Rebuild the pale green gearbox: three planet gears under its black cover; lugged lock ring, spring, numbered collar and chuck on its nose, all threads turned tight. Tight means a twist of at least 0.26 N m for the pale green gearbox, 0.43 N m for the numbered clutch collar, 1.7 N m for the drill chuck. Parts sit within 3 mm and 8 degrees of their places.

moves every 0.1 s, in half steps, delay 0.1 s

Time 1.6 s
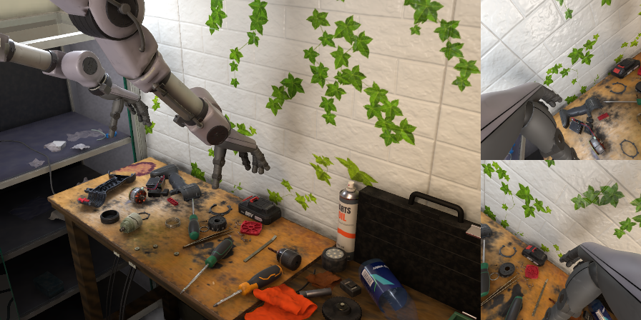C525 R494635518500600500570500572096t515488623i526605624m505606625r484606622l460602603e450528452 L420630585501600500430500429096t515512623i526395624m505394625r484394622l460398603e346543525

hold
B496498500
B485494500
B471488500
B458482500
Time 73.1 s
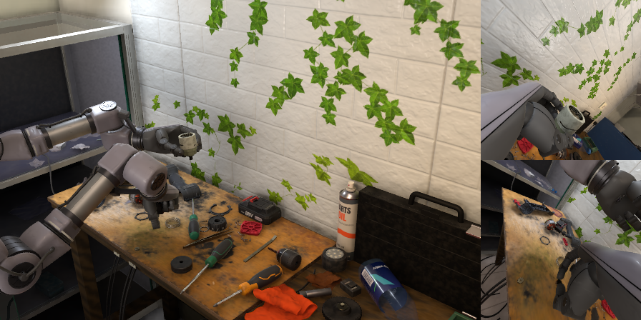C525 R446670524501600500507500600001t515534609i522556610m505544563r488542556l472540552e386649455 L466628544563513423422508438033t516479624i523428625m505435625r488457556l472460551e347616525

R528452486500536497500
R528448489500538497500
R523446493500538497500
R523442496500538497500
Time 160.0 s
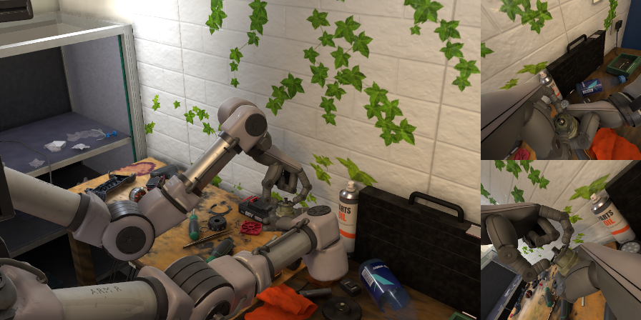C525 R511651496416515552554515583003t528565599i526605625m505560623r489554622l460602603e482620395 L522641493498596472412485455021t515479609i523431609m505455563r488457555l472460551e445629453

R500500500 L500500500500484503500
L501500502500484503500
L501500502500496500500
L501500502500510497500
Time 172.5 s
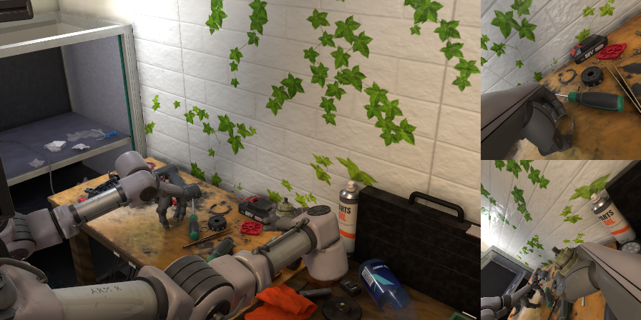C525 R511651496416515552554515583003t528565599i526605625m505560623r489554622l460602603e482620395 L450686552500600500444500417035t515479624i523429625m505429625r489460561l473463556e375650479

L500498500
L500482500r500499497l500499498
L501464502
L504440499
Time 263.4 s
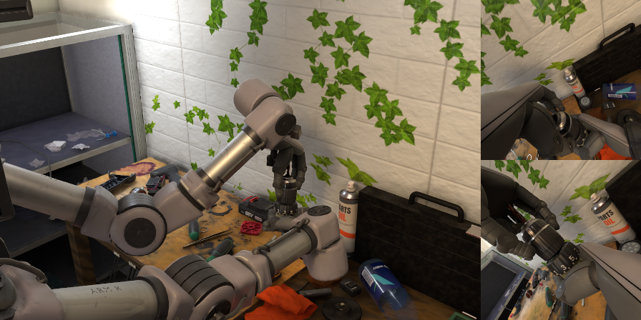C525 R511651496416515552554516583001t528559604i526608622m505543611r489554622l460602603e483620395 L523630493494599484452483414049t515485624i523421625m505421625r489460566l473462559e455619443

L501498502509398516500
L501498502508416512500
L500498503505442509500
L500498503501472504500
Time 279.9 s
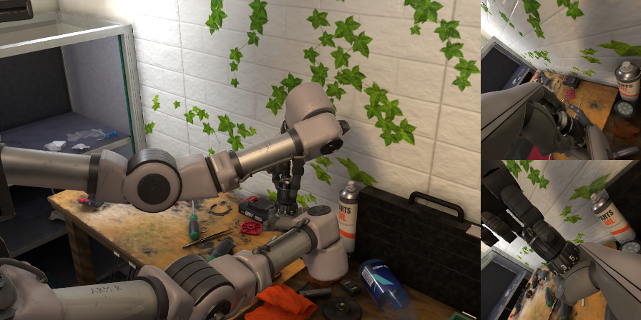C525 R511651496416515552554516583001t529560604i526608622m505543611r489554622l460602603e483620395 L523630493494599486532488406039t515481625i523427626m505428626r489460566l473463559e462601445

L502502499495580488500t502473493i499511497m500510495r500500498l500499498
L502502499494592487500t503459485i499518494m500517492r500500497l500500497
L500500500494594487500t504457483i498521494m500520492r500500497
L501498502495596486500i498522494m500521492r500500497l500500498
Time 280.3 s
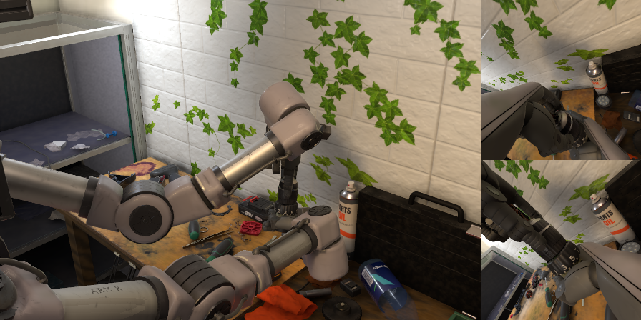C525 R511651496416515552554516583001t529560604i526608622m505543611r489554622l460602603e483620395 L524631493494599485480484403035t515479624i523429625m505430625r489460564l473462557e457614442

L501498502495596486500t505458483r500500497l500500498
L500500500495594486500i498522493m500521491r500500497l500500498
L500500500495594486500r500499497l500500498
L500498500495580488500
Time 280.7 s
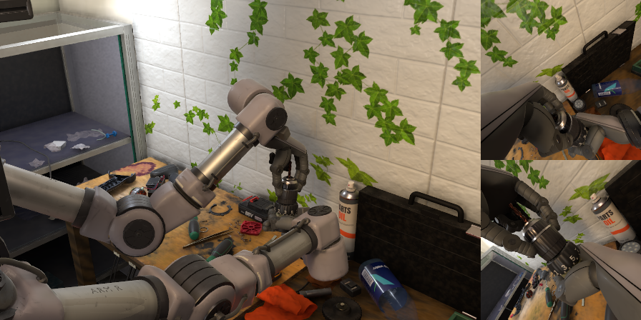C525 R511651496416515552554516583001t529560604i526608622m505543611r489554622l460602603e483620395 L524631493494599485421487441035t515479624i523429625m505429625r489460560l473462555e452623447

L500498500496562493500r500499498l500499498
L500500500498536494500
L500500500r500499498l500499498
hold
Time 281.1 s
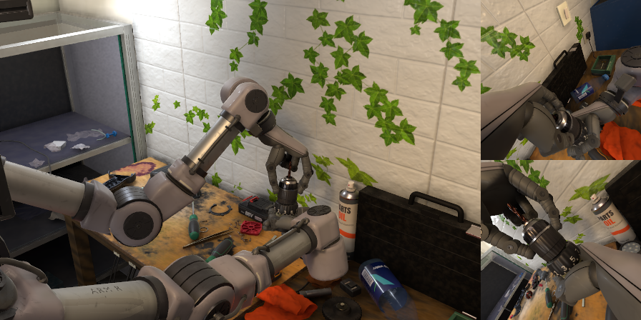C525 R511651496416515552554515583001t529560604i526608622m505543611r489554622l460602603e482621395 L524630493494599486402492483035t518478624i523428625m505430625r488458557l473462552e449623455

hold
L501498502499516498500t500459483r500499500l500499499
L501500502497532497500
L500500500498538494500
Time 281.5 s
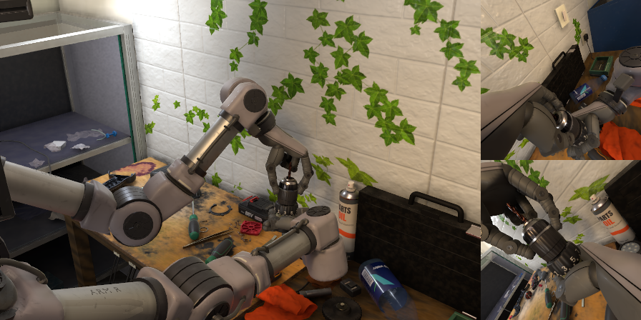C525 R511651496416515553555515582001t529560604i526608622m505543611r489554622l460602603e482621395 L524631492494599486401492487035t518478624i523428625m505430625r488457556l472461551e449623457

L500500500498536494500
L500498500499530496500
L500498500497526497500t495459483m500519492
L499498498499518498500
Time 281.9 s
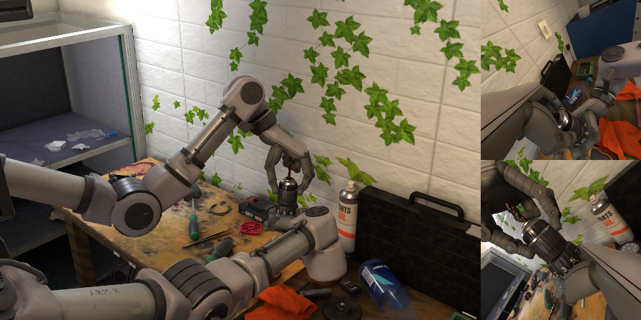C525 R511652496417515553555515582001t528560604i526608622m505543611r489554622l460602603e481622395 L524631493494599486401496510034t522478624i523428625m505431625r488457556l472460551e448621462

Lt492459483
hold
hold
L502498499500500500500t491459483
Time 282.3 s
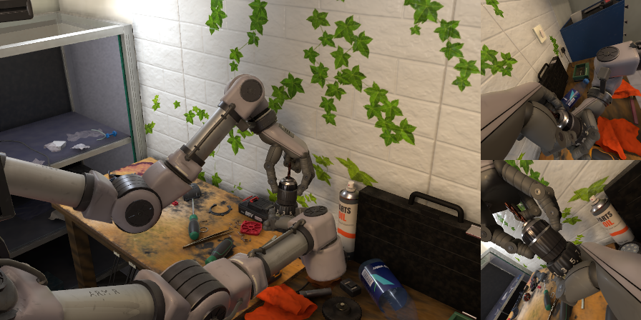C525 R511652496417516554556514581001t528560605i526608622m505543611r489554622l460602603e481622395 L523631493494599486401496516034t522478624i523427625m505431625r488457556l472460551e448621463

L502498499498496501500
L500498497500492503500t490459483
L499498498501490502500
L499498498501488502500
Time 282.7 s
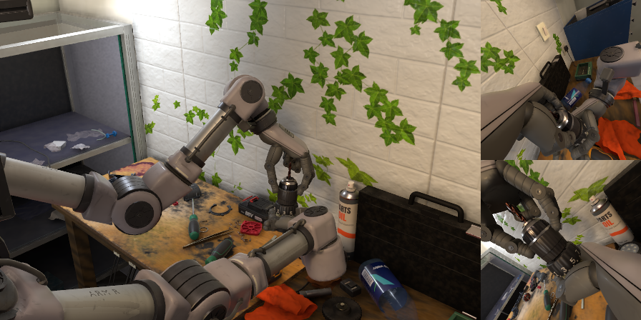C525 R511652496417516554556515581001t528560604i526608622m505543611r489554622l460602603e481622395 L524631493494599486401495510034t520478624i523428625m505431625r488457556l472460551e448621462

L500498500500488503500
L502498499500490503500
L502498499501496502500t494460484
L500500500500500500500
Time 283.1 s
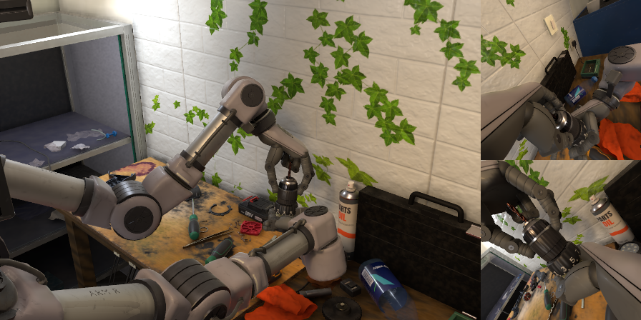C525 R511652496417516554556515582001t529560604i526608622m505543611r489554622l460602603e481622395 L523631493494599485400494498034t516478624i523428625m505429625r488457556l472460551e448623459

hold
L500498503500504500500
L501498502
Lt498469490i499517496m500517494
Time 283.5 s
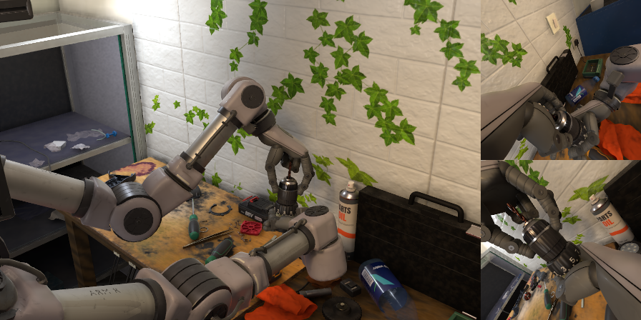C525 R511652496417516553556515582001t529560604i526608622m505543611r489554622l460602603e481621395 L523631493494599485400494496035t514478624i523428625m505429625r488457556l472460551e448623459

Lt498489498i500506499m500506499
Lt499500500i500499500m500499500
Lt499500500
Lt499500500m500499500
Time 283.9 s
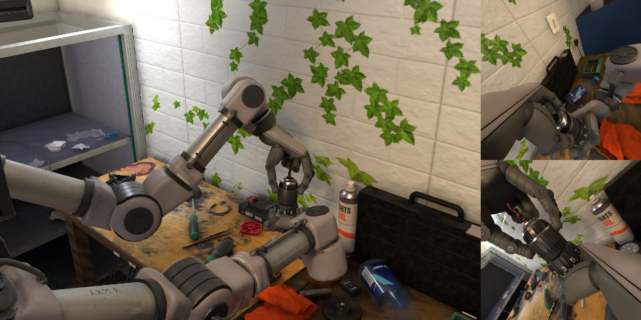C525 R511652496417516553555515582001t529560604i526608622m505543611r489554622l460602603e482621395 L524631493494599486400494497037t516480624i523427625m505429626r488457556l472460551e448623459

Li500500499m500499500
Lt499502499i500498500m500497500
L500500500t499506499i501493500m500493499r500501503l500501503
Lt499510499i501491500m500491499r500501505l501502505
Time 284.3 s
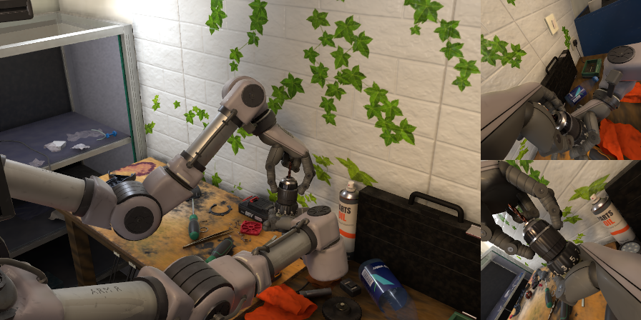C525 R511651496416515552554515583001t529560604i526608622m505543611r489554622l460602603e482620395 L524631493494599486400494498041t515481624i523425625m505426626r488457556l472460551e448622459

Lt500507500m500493500r500501505l501502505
Lt501503500i500497500m500497500r500501505l500501505
Lt501500501i500501500r500501504l500500504
Li500501500r500501504
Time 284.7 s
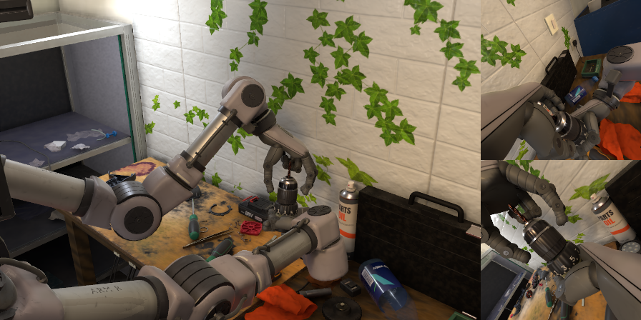C525 R511651496416515552554516583001t529560604i526608622m505543611r489554622l460602603e483620395 L524631493494599486400494498058t515490624i524417625m505418625r488458562l473463556e448622459

Lr500501502
Lt500499500r500501501
hold
hold
L501482502501500502500
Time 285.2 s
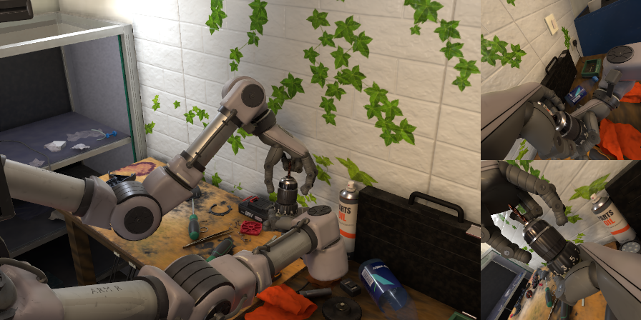C525 R511651496416515552554516583001t529560604i526608622m505543611r489554622l460602603e483620395 L524631493494599486400494498056t515489624i524418625m505418625r489460566l473462559e448622459

L504462505501500504500
L508438509
R503498500 L506422510
R509492486500498500500 L491422505505506496500
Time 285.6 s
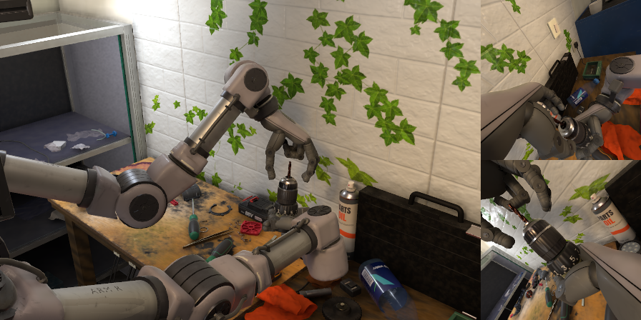C525 R511651496416515552554515583001t529560604i526608622m505543611r489554622l460602603e483620395 L524621494492599486400492498056t515489624i524418625m505418625r489460566l473462559e451617461

R517486471497496503500 L475434495512510489500
R527472452495492504500 L456460483518514484500
R531456441492490507500 L442482476521518479500
R524442445492488509500 L441496475521520479500
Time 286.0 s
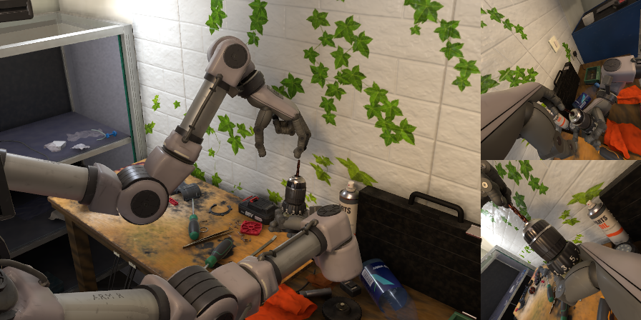C525 R515647488413514548550519585001t529560604i526608622m505543611r489554622l460602603e484623392 L518609492501600497400501506056t515489624i524418625m505418625r489460566l473462559e452615461

R510440460492486509500 L445500476524520479500
R497462481494488508500 L456502480524520479500
R489488496495490507500 L467504481523522477500
R489502502497494505500 L483506483523522477500
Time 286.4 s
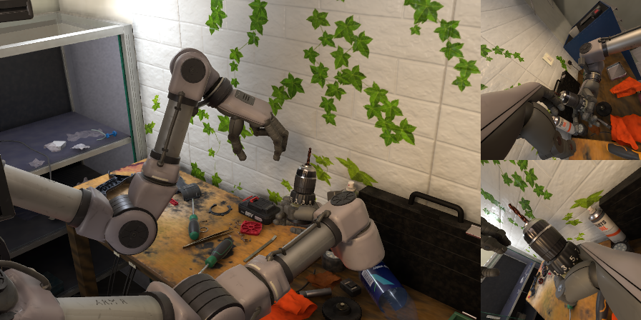C525 R516638481409510540541527587001t529560604i526608622m505543611r489554622l460602603e486624389 L508608488518597513404515522056t515489624i524418625m505418625r489460566l473462559e446627455

L492508485523520477500
R501498502500500497500 L504510489521518479500
R503498500 L511512488524520479500
L514512488524520479500
